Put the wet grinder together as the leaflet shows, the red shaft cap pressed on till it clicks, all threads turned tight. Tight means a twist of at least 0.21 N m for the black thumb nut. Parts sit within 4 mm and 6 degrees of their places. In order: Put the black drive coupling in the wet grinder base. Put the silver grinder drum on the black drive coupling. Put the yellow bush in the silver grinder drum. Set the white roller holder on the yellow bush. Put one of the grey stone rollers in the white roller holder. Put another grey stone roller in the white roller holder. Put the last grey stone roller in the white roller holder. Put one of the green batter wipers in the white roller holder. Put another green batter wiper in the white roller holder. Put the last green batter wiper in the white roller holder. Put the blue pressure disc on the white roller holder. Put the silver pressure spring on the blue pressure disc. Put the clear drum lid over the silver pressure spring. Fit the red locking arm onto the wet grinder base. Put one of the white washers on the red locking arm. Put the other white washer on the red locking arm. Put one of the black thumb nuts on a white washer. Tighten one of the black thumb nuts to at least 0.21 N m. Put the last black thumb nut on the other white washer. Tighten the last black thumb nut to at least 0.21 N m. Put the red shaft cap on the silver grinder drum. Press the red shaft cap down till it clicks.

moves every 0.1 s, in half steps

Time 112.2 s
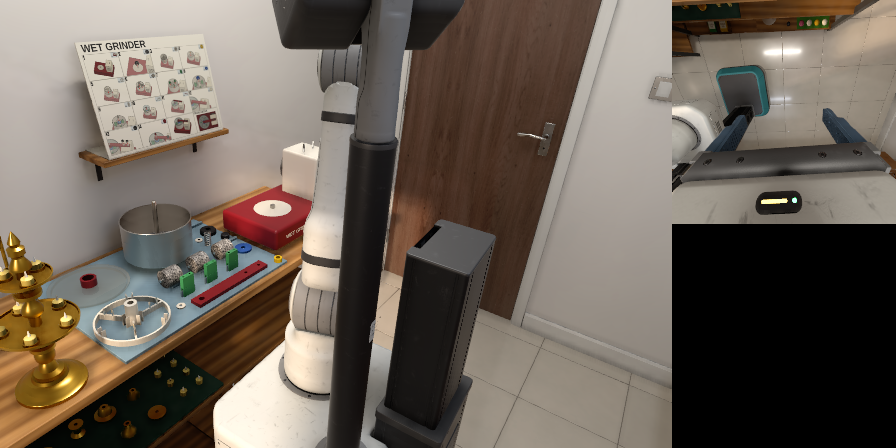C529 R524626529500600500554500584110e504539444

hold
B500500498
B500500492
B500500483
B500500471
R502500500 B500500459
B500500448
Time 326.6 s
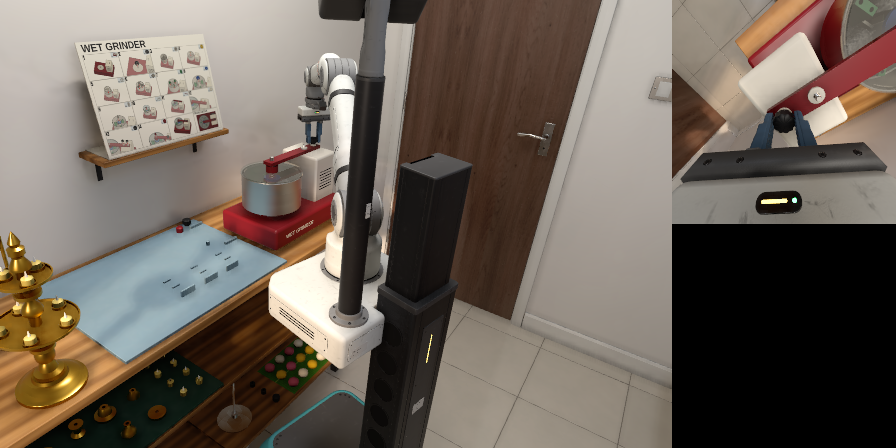C529 R487647677501600499409500458029e504570588

hold
hold
R500500500500492498500
R500500500500454500500
R500500500500412500500
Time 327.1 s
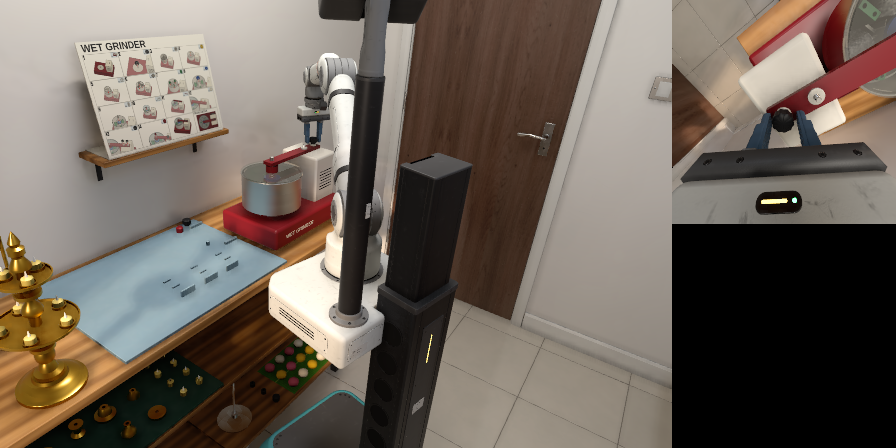C529 R487647677501600500415501448036e504570588

R502500498500386500500
R502500498500382500500
R500500500498380500500
R500500500498380500500
R500500500498380500500
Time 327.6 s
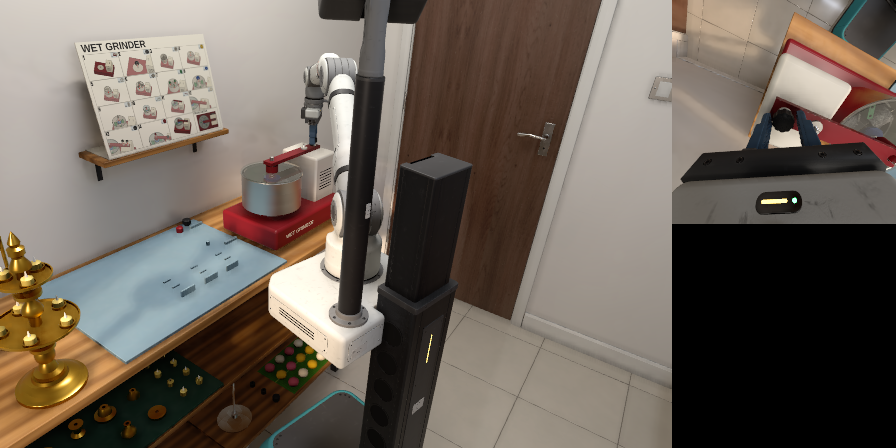C529 R487647677501600500499500400036e504570588

R500498500500382500500
R500498500500382500500
R500500500500380500500
R500500500498380500500
R500500500498380500500
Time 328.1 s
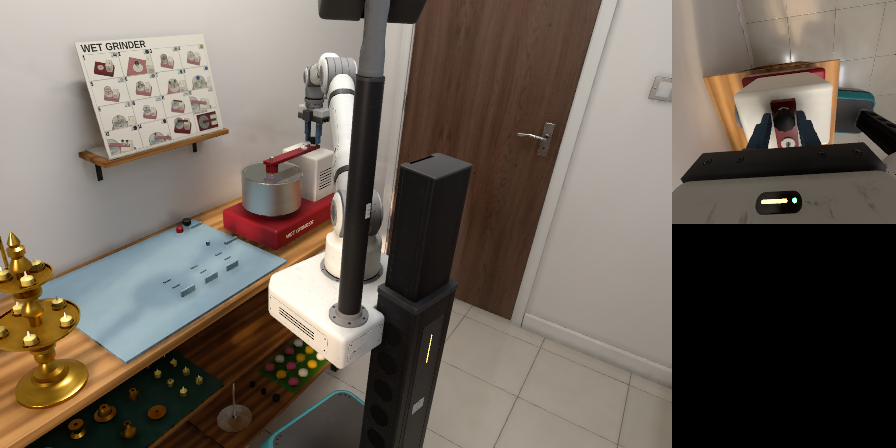C529 R487646677501600500585499448036e504569588

R500500500498380500500
R500500498500380500500
R500498498500382500500
R500498500500382500500
R500500500498380500500
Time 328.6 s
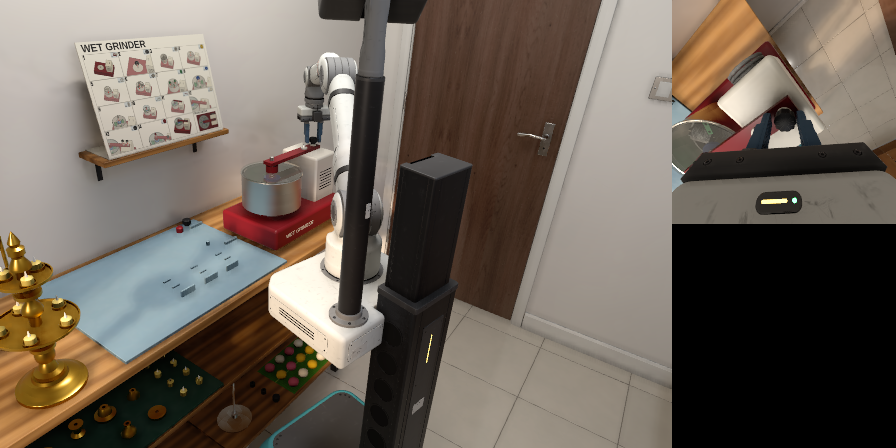C529 R487646677501600500588499547036e504569588

R500500500498380500500
R500500500500380500500
R500498500500380500500
R500500500500380500500
R500500500500382500500
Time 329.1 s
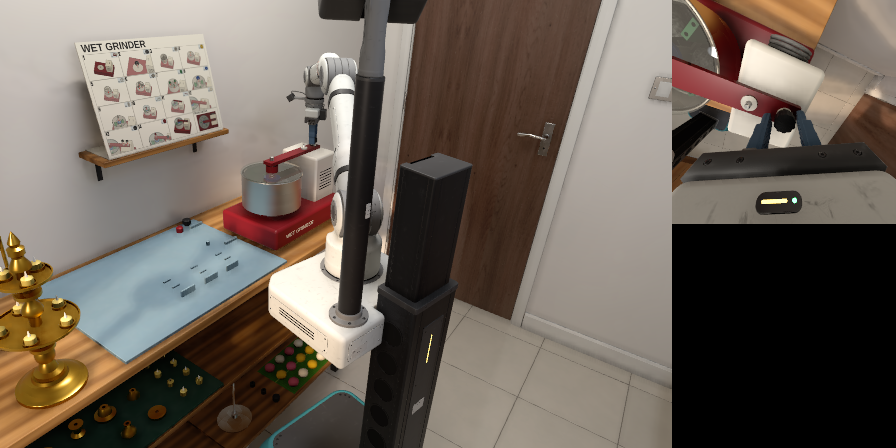C529 R487646677501600500504500600036e504570588

R500500500500382500500
R502498500500380500500
R500498500500380498500
R500500500498380498500
R500500498498380500500
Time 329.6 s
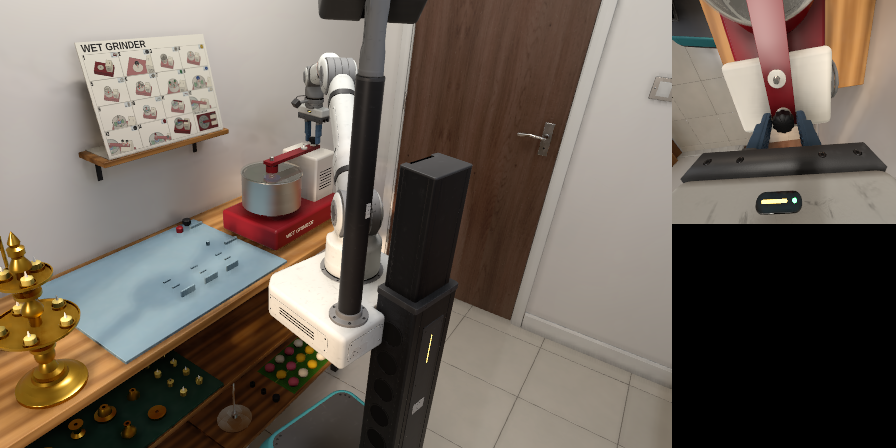C529 R487646677501600500416501555036e504570588

R502500500498388500500
R502498500500428500500
R500498500500470500500
hold
R500500500500500500480
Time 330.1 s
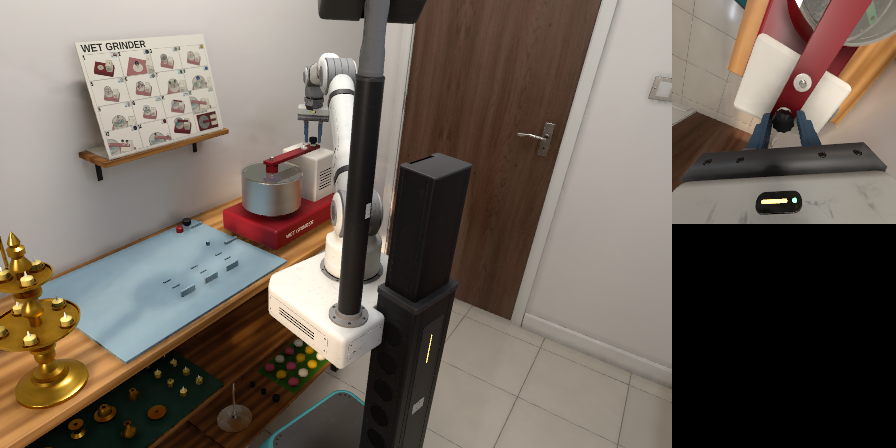C529 R487646677501600500400501505036e504570588

hold
hold
hold
hold
hold
R498500500500546500500
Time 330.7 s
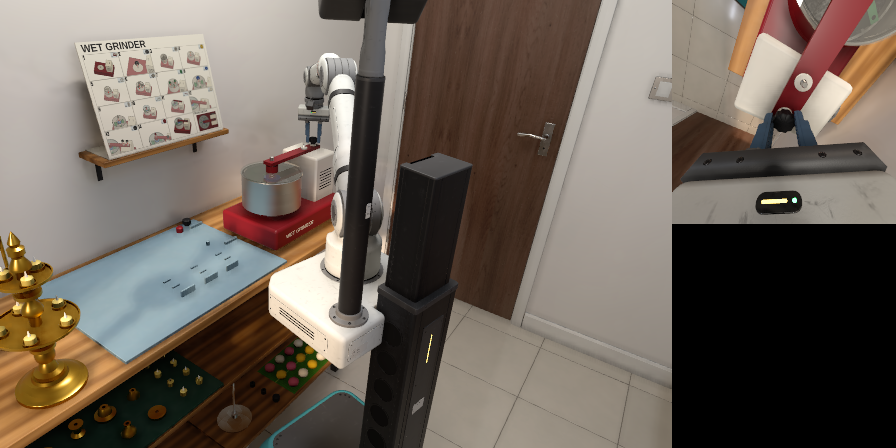C529 R487646677501600500400501506029e504570588

R498500500502592500500
R498500500502618500500
R498500500502620500500
R498500498502620500500
R498500498502620500500
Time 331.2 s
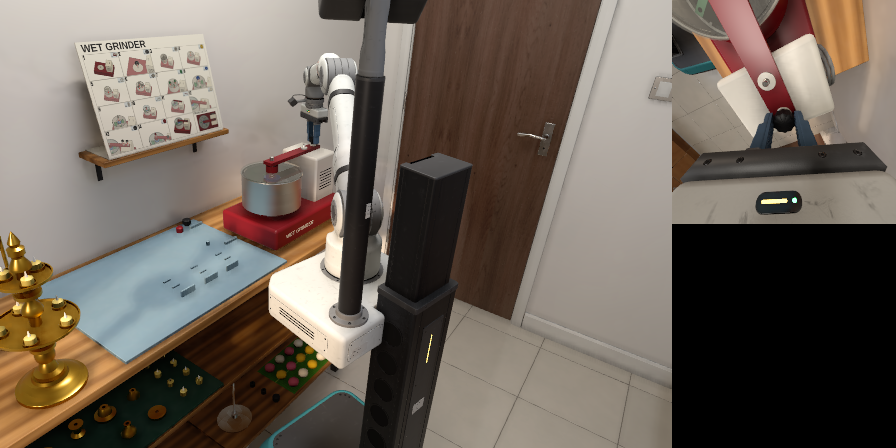C529 R487647677502600500451501587029e504570588

R498500498502620500500
R498500498502620502500
R498500498502620500500
R498500498502622500500
R498500498502622500500
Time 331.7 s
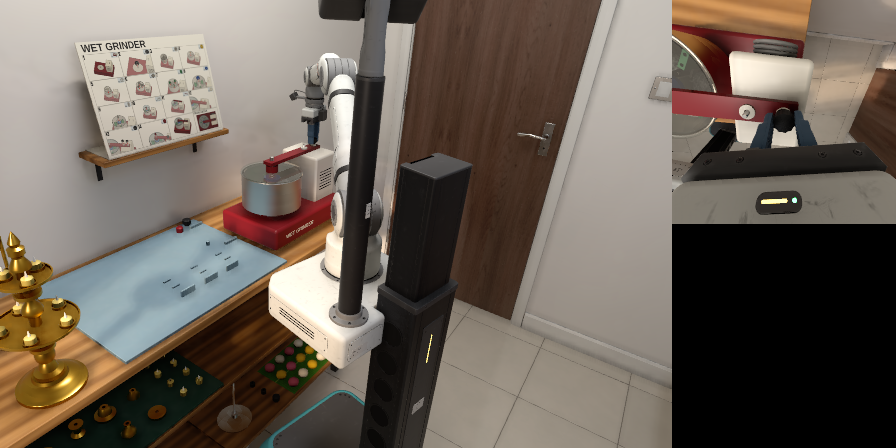C529 R487647677501600499551500586029e504570588

R498500498502620500500
R498500498502620500500
R498500498502620500500
R498500498502620498500
R498500498502620498500
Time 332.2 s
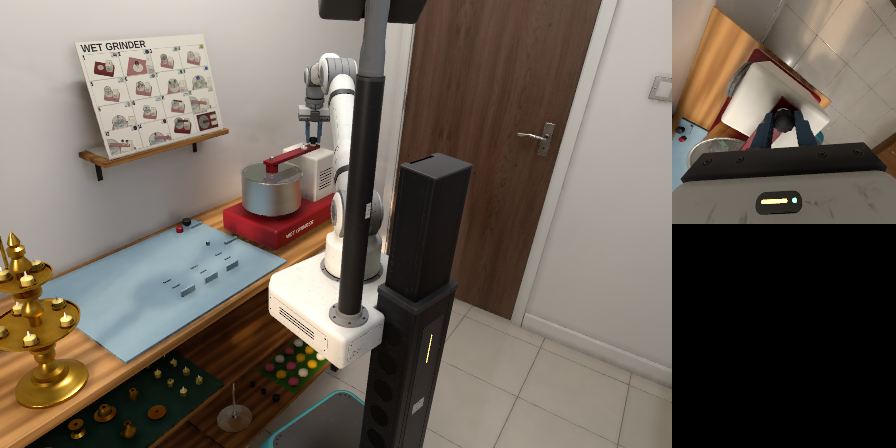C529 R487647677501600500600499501029e504570588

R498500498500620500500
R498500498500620500500
R498500498500620500500
R498500498500620500500
R498500498502620500500
